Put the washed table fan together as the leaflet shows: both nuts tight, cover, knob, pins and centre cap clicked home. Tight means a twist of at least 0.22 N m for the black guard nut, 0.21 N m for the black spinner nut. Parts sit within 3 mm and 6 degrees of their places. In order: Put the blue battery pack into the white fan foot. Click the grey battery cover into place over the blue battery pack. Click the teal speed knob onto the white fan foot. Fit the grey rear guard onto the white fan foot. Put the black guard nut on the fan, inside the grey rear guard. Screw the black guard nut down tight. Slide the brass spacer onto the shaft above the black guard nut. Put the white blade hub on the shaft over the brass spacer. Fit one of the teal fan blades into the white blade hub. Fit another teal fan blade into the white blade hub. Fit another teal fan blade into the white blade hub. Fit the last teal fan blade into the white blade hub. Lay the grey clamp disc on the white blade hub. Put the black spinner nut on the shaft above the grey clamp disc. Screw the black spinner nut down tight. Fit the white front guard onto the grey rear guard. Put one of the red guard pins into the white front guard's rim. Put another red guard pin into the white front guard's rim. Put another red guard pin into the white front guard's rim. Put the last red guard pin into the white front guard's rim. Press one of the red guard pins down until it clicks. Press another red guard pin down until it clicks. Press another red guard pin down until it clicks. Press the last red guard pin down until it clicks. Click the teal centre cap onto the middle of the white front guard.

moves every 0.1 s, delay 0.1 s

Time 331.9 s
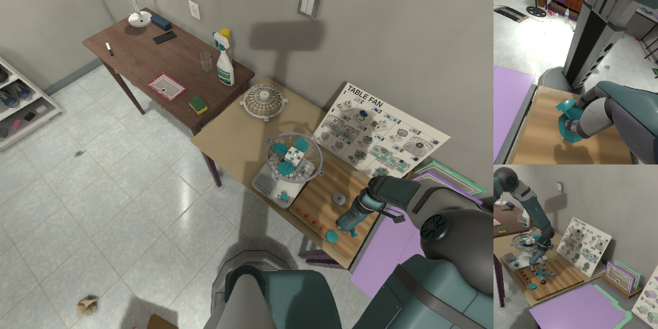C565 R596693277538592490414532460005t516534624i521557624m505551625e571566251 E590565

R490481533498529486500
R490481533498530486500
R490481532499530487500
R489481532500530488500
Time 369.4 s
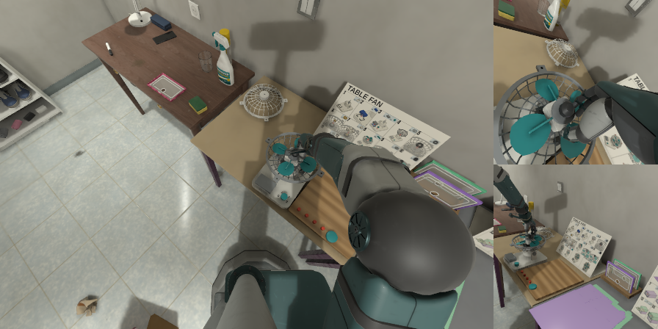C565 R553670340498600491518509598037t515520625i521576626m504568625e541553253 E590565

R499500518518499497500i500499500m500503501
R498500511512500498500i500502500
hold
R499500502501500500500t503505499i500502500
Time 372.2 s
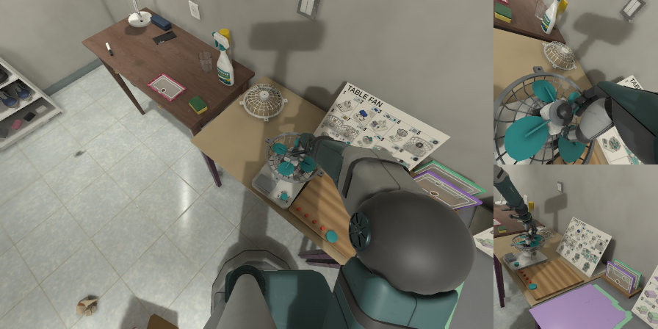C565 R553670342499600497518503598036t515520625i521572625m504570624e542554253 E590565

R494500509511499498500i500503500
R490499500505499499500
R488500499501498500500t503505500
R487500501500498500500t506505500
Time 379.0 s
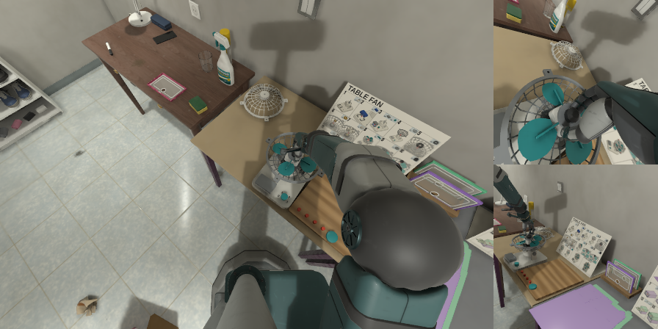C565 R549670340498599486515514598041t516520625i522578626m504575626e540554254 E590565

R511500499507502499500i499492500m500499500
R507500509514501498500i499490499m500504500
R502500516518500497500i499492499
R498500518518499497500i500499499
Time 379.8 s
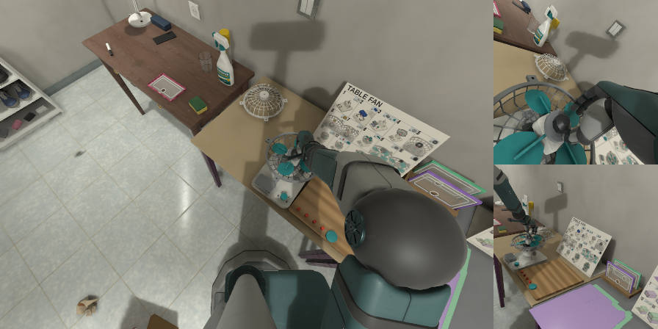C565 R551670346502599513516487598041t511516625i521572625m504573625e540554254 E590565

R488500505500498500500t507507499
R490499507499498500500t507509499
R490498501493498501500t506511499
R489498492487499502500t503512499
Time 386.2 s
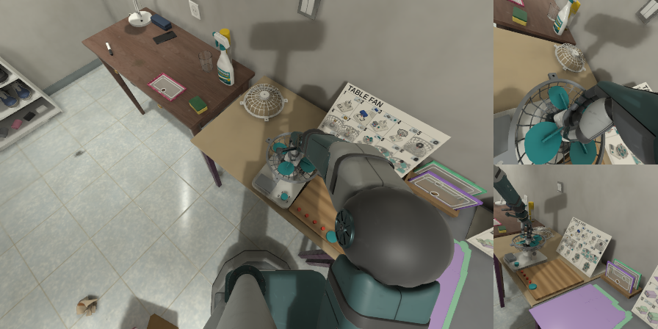C565 R545670341498599486512514598040t515520625i521573625m505577626e538554254 E590565

R515500495500503500500
R516500496500503500500m499487497
R516499494500503500500
R515500491500503500500i500499500m499488496
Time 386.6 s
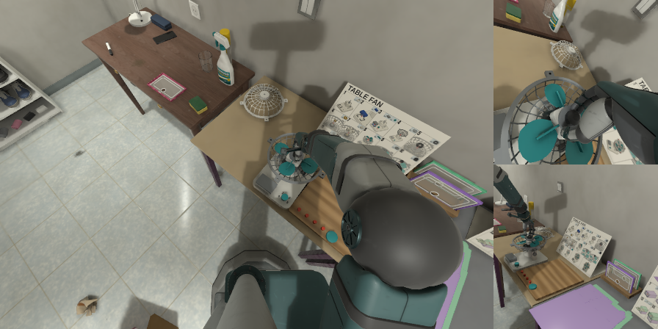C565 R550670340498599486515514598039t515520625i521575625m504574626e540554254 E590565

R507500495503502500500
R498501501507500499500i500493500
R496501503506499499500i499492500m501499500
R497500502i500492499m501501500
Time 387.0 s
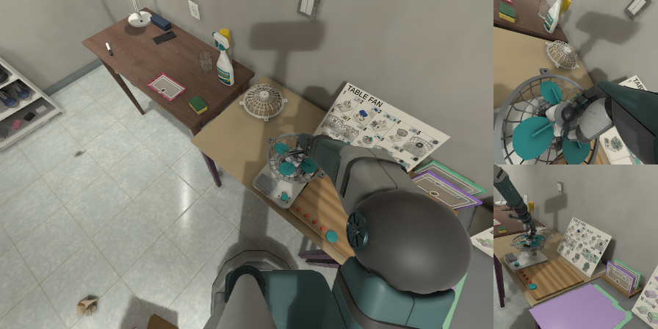C565 R551671340498600492517508598035t515520625i521576626m503565623e541554253 E590565

R497500500m501503502
Ri500494499m501505502
Rm501506502
Ri499494499m501505501
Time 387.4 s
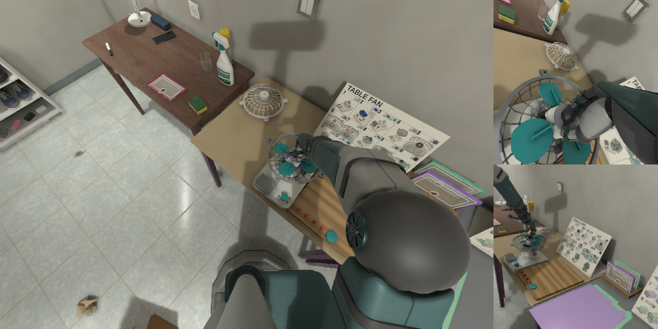C565 R551671340499600493516507598036t515520625i521574626m504569624e541554253 E590565

Rm500504501
hold
R499499499
Rt500497500i501496499m500503500
R498500499501498499500i501497499
R497500500502495497500
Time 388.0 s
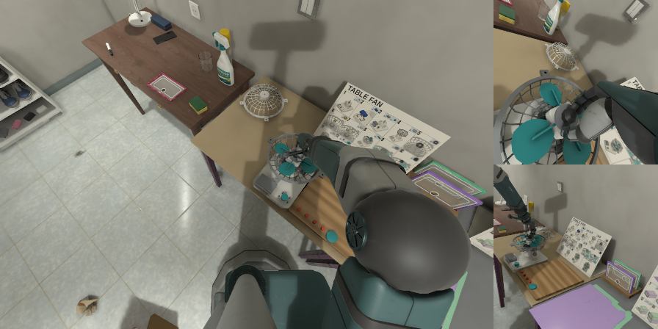C565 R551671340499600493516507598039t515520625i521574626m504574626e541554253 E590565

R496501500503492495500i500498499
R496502501503489492500
R496502501503487491500i500499499
R496502502504486490500
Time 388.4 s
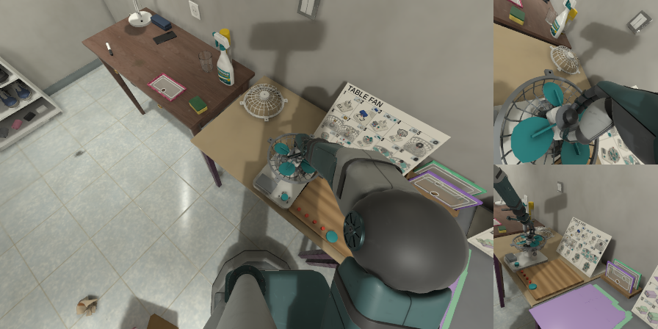C565 R550671341506600496506503600042t515518625i521573625m504576625e540554254 E590565

R496501501503487490500i500503501
R497501499502487491500
R498500499501490492500i500503501
R499500500501493494500
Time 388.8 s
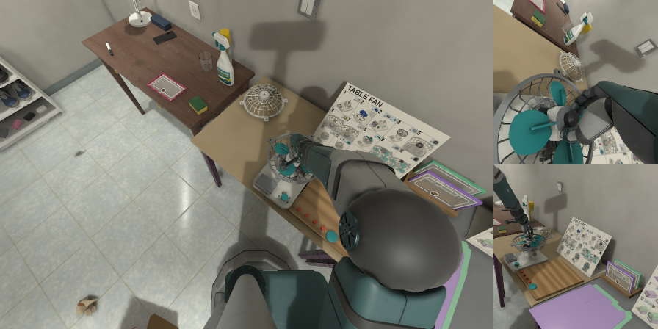C565 R549672341521598503486500599043t515518625i521575625m504576625e539554254 E590565

R499500500500496497500
hold
hold
Rt500505500i500496500m500496500
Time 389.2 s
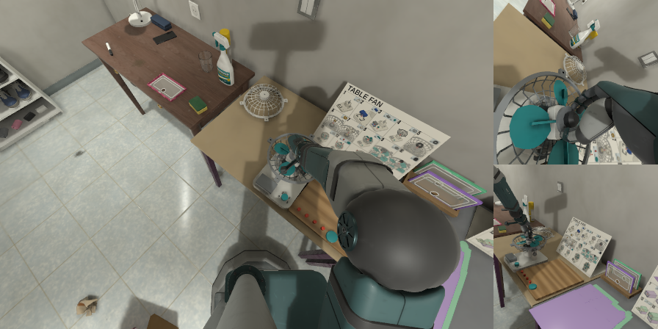C565 R549672342525597505479500598043t515518625i521576625m504576625e538554254 E590565

Rt500506500i500495500m500495500
Rt500506500i500495500m500495500
Rt500506500i500495500m500495500
Rt500505500i500494500m500495500
Rt500505500i500494500m500495500
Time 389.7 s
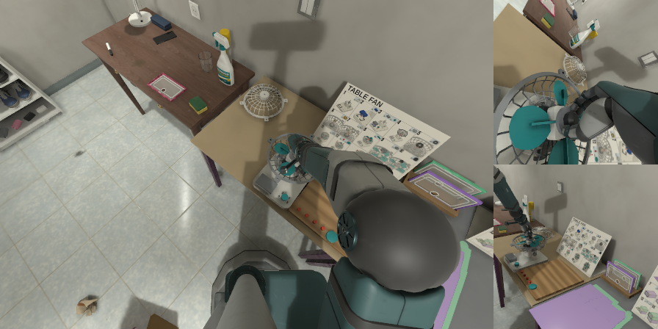C565 R549672342525597505479500598032t515524625i521572626m504571625e538554254 E590565

Rt500500499i500493500m500494500
R501501499500500500500i500492499m500500499
Ri500491499m500500499
Ri500490499
Rt499500500
Ri499489499
Ri499488498
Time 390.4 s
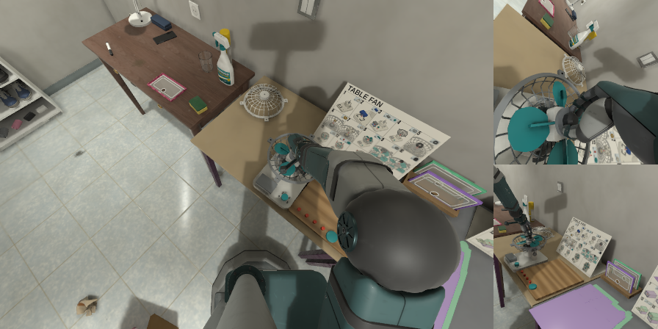C565 R549671342525597506479499598029t515523624i522568627m504568625e538553254 E590565

Ri499487498
Rt500501500i500486498
hold
Rt501510498i499489496m500497499
Rt502522494i498482493m500493498
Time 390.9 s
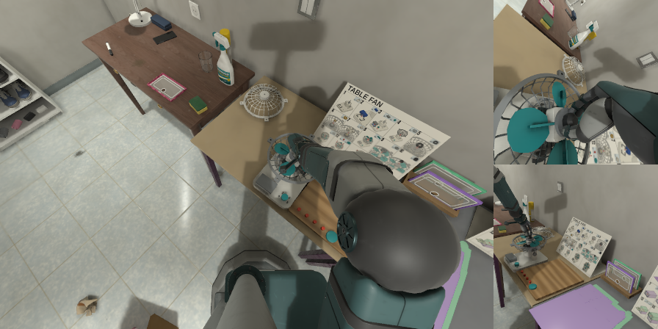C565 R549671342525597506479499598027t515523625i522562628m504568625e538553254 E590565

Rt503532489i498475489m500490497
R502502498499501501500i498475489
R503502498499503503500i499474489
R503502498499505504500i498476489
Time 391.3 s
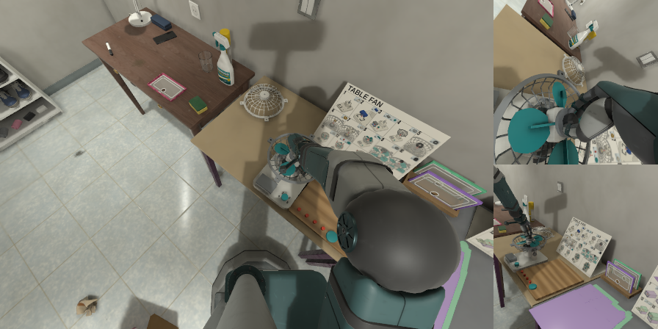C565 R549671342524597506481499598020t515526624i526558626m504565625e538553254 E590565

R504502500499507505500i492484492m501490496
R506502501499508505500t505529489i495481492m501485495
R507500500499508506500i501481492m501488496
R506499499499508505500
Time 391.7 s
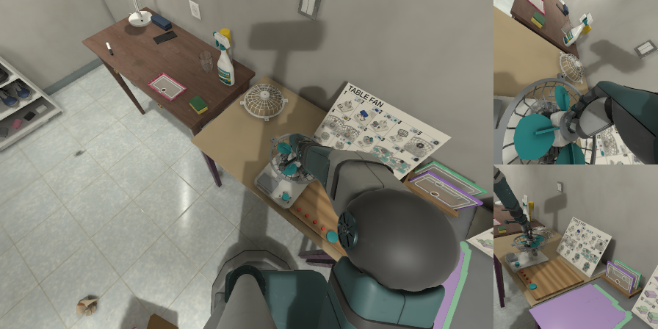C565 R549672342517598503490499599003t520539621i521549623m504566625e539554254 E590565

R506500499499508505500t499519492i499485493m500488496
R506500499499507505500t499520492i500485493m500487496
R506500499500506504500i500484493
R505501498500504502500t499521491m500486496
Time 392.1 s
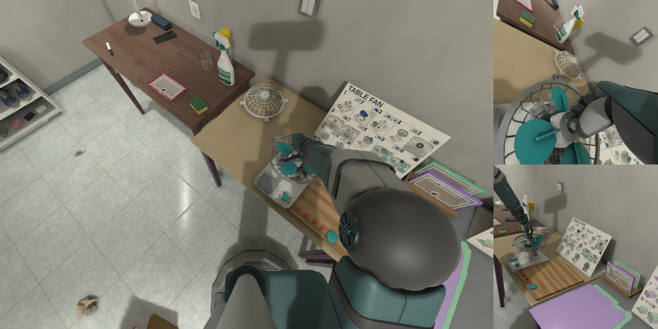C565 R549672342510599500500500600003t519539622i520548623m505566625e539554254 E590565

R505501498t499522490i499483492m500485495
hold
Ri499482491
Rt499522491i498483491m500487495
Rt498515494i499490495m500490496
Rt496498500i500510501m500500499
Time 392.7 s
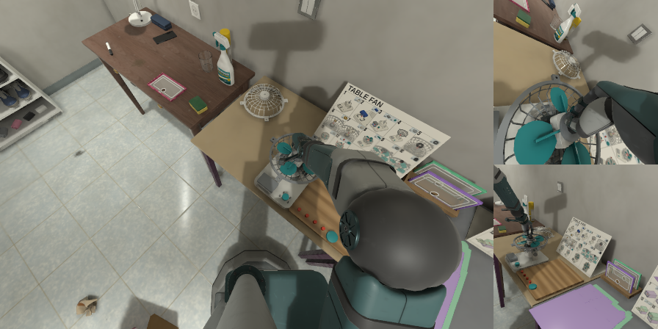C565 R549671342509600501502499600003t520538622i521547624m505565626e540554254 E590565

Rt495482502i500526501m500509499
R505501498t495478503i500527502m500510500
Rt494477501i499520500m499510499
R501500500500500500500t498490500i499512499m499505500
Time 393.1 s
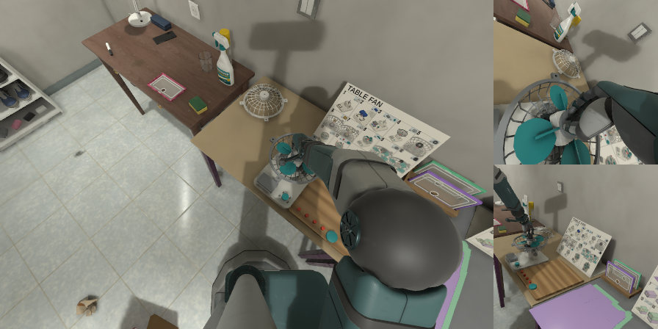C565 R549672342509600500502500600029t517525624i522567626m505572625e539554254 E590565

R499500500t500498500i499504500m500501500
Ri500501500
hold
Rt500501500
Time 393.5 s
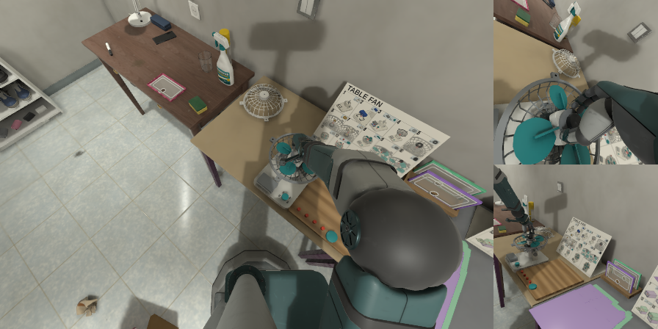C565 R549672342509600500502500600046t515516625i521577625m504577625e539554254 E590565

Ri500499500
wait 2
R505499500500499499500
R507499500500498497500
R505500499500495495500
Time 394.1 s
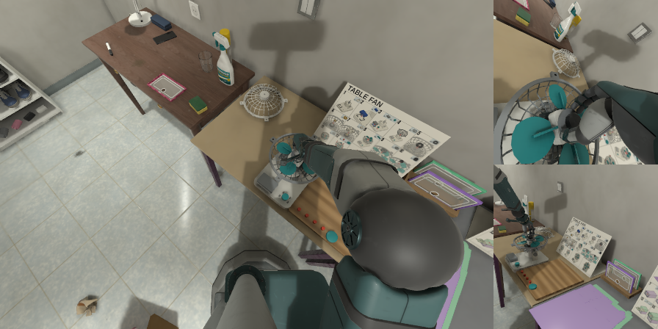C565 R551672342510599500501500600044t515517625i521576625m504576625e540554254 E590565

R501501499500492494500
R499500499500493494500
R500500500500495496500
R500500500500497498500
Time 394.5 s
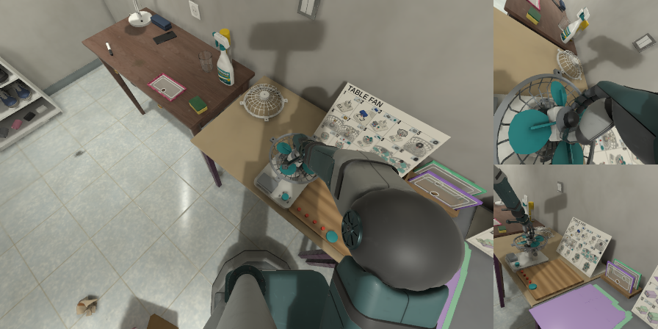C565 R551672342517599501492500600044t515517625i521576625m504576625e540554254 E590565

hold
hold
hold
Rt500505500i500495500m500495500
hold
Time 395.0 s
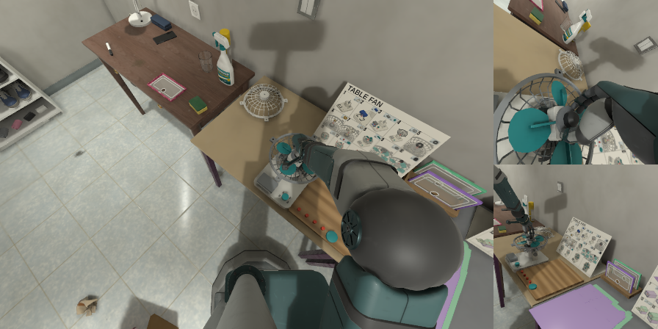C565 R551672342519598502490500599044t515517625i521576625m504576625e540554254 E590565

Rt500505500i500495500m500495500
Rt500505500i500501500m500495500
Rt500505500i500501500m500495500
Rt500505500m500495500
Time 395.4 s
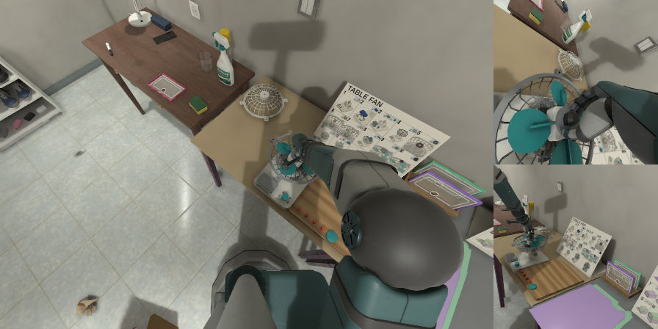C565 R551672342519598502490500599034t515523625i521574626m504570625e540554254 E590565

Rt500505500m500495500
Rt500501500i500499500m500499500
Rt501512496i500492498m500496498
Rt502523492i499484496m500492496
Rt503531488i499479494m500489496
Rm500490496
R501499500500501500500i500487497m501488496
